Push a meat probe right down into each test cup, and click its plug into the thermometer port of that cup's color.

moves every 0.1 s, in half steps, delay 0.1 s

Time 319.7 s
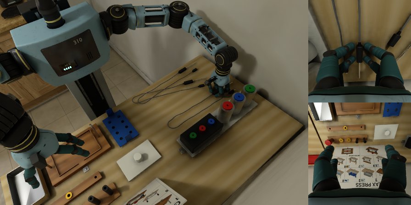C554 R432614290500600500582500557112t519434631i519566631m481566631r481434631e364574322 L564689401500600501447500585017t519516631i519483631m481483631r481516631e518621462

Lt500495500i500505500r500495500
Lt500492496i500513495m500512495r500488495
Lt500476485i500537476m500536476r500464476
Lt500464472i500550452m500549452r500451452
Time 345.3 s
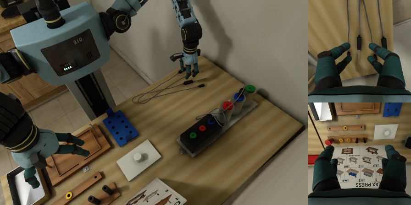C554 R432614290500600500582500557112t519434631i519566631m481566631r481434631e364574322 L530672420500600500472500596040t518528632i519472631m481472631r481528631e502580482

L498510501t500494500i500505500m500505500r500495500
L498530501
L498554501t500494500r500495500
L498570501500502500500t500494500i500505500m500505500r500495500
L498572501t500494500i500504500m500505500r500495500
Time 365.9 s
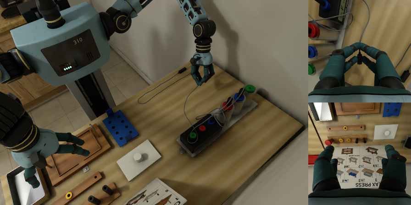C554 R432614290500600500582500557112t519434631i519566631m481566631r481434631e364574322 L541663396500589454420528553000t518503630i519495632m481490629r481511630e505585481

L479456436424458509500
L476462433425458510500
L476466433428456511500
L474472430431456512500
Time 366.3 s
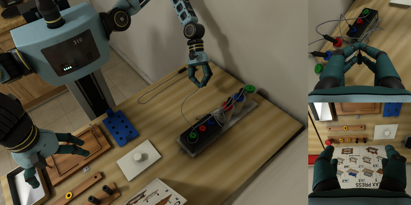C554 R432614290500600500582500557112t519434631i519566631m481566631r481434631e364574322 L538655384511562422409538517000t518503630i519495632m481490629r481511630e501588489

L473476428434458513500
L474480425436458513500
L474482423441460513500
L476484422443460514500
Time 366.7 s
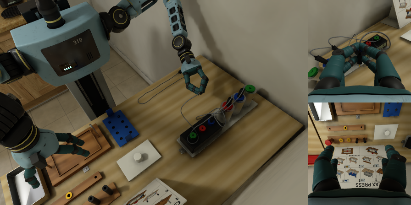C554 R432614290500600500582500557112t519434631i519566631m481566631r481434631e364574322 L535651372528531409407530481000t518503630i519495632m481490629r481511630e504599490

L478488418447458516500
L485494414452456516500
L492502410457456518500
L501516409468462513500
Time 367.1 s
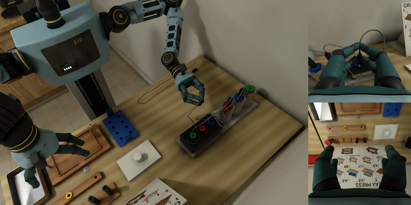C554 R432614290500600500582500557112t519434631i519566631m481566631r481434631e364574322 L533649358548508413413512453000t518503630i519495632m481490629r481511630e512615480

L508528417478470510500
L510540437487482505500
L508548458
L506538478
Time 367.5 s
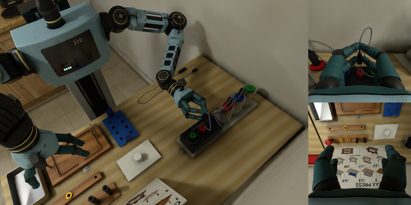C554 R432614290500600500582500557112t519434631i519566631m481566631r481434631e364574322 L534653345561500421421500439000t518503630i519495632m481490629r481511630e515634463

L502522492
hold
hold
hold
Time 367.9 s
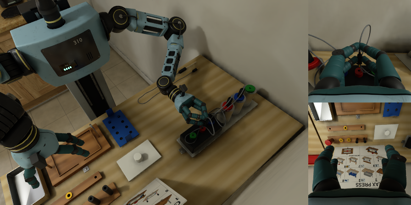C554 R432614290500600500582500557112t519434631i519566631m481566631r481434631e364574322 L535657343561500421421500439000t518503630i519495632m481490629r481511630e514638460

hold
L497504502499500498500
L497510502498500497500
L497516502495500496500
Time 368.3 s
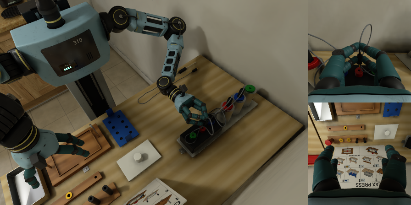C554 R432614290500600500582500557112t519434631i519566631m481566631r481434631e364574322 L535658343561500421421500439000t518503630i519495632m481490629r481511630e514638460

L499520503495500496500
L501516502495500496500
L500512500
L500506500
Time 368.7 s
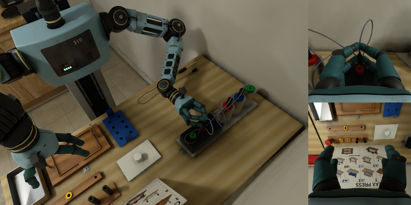C554 R432614290500600500582500557112t519434631i519566631m481566631r481434631e364574322 L535660343561496421421500439000t518503630i519495632m481490629r481511630e513640459

hold
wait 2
L498502501
L497508502
L495516503
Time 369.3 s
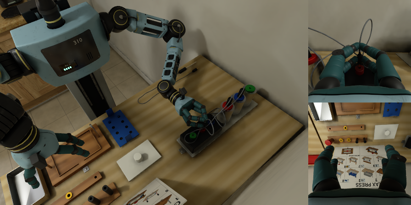C554 R432614290500600500582500557112t519434631i519566631m481566631r481434631e364574322 L535661343561496421421500439000t518503630i519495632m481490629r481511630e513641459

L494520506
L496524505
L497526502
L498524501
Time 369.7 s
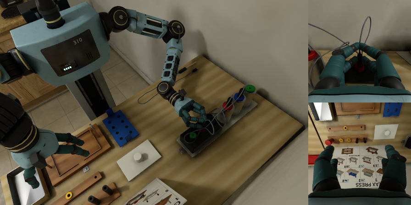C554 R432614290500600500582500557112t519434631i519566631m481566631r481434631e364574322 L535664344561495421421500439000t518503630i519495632m481490629r481511630e513642459

L498524501
L498518501
L498514501
L498504501503500501500
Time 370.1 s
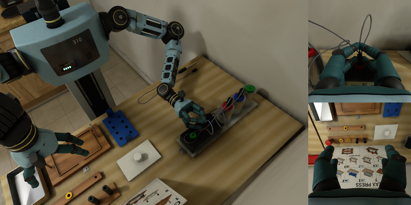C554 R432614290500600500582500557112t519434631i519566631m481566631r481434631e364574322 L535666344561494421421500438000t518503630i519495632m481490630r481511630e512643458

L498494501t500461464
hold
L498494501
L498494501
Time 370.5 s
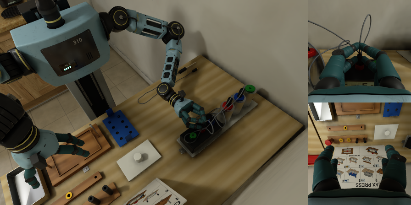C554 R432614290500600500582500557112t519434631i519566631m481566631r481434631e364574322 L535665344561495421421501438000t518503630i519495632m481490629r481511630e512643459

hold
hold
L498496501t500462464i500551433m500548446r500451445
L498498501t500472478i500544456m500541465r500459464
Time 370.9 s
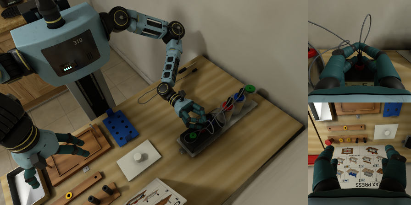C554 R432614290500600500582500557112t519434631i519566631m481566631r481434631e364574322 L535665344561496421421501438000t518503630i519495632m481490629r481511630e512642459

Lt500499496i500518485m500513493r500487492
L496498505t500522500i500481498m500486501r500514500
L486498520t500524501i500474499m500481502r500518501
L473500538t500521501i500469500m500479501r500519501
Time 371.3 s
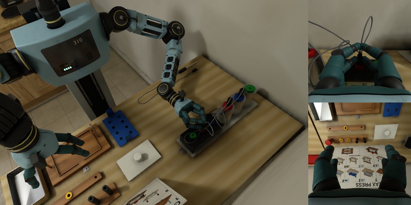C554 R432614290500600500582500557112t519434631i519566631m481566631r481434631e364574322 L535665344561495421421501438000t518509629i519496629m481488629r481513630e512642459

L466500561506506499500t500509501i500483501m500487501r500512501
L465498580516512496500i500495500m500496500r500504500
L472496592533526488500m500501500r500499500
L479494600548540484500
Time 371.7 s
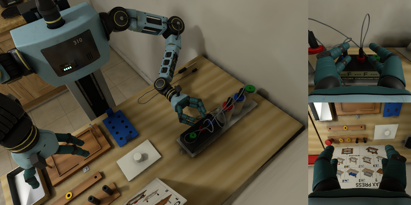C554 R432614290500600500582500557112t519434631i519566631m481566631r481434631e364574322 L530665352559497420420503441043t518529631i519470631m481470631r481530631e513638466

L487494602560548480500
L490492604565550481500
L495492604567548480500
L497492603565546481500
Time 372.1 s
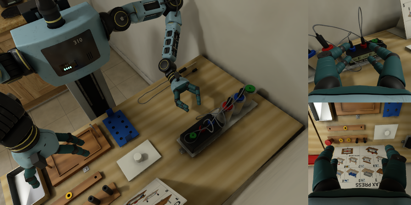C554 R432614290500600500582500557112t519434631i519566631m481566631r481434631e364574322 L528665368540518410410526465041t518528631i519471631m481471631r481528631e511614482

L499492599564544482500
L503494597563540485500
L504496599563534485500e427476562
L505496601562532488500e433492556
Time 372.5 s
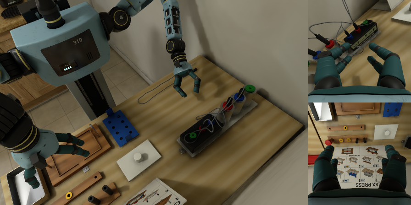C554 R432614290500600500582500557112t519434631i519566631m481566631r481434631e364574322 L527664384520546414409542501041t518528631i519471631m481472631r481528631e500594492

L503496606565532488500
L499496611567536489500
L497498619573538491500
L495500625576538491500
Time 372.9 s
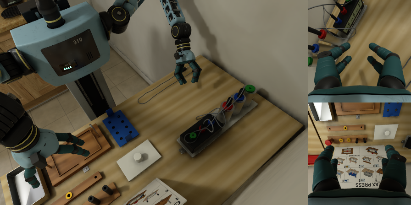C554 R432614290500600500582500557112t519434631i519566631m481566631r481434631e364574322 L528665401511573432416543533041t518528631i519471631m481472631r481528631e490591500

L492504631579538494500
L488510633580538496500
L485514628576534500500
L484520617568530503500
